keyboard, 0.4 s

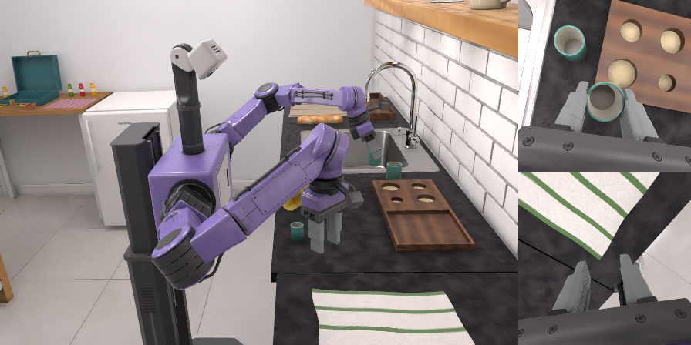R 111 508 831, 0 100 0, -76 0 -65, 40. L 362 549 1446, 43 90 -1, -4 0 -100, 43. Base. Camera 680, -2 38 92, 100 5 0

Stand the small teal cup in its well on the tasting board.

L> d44 s24 e3 x10
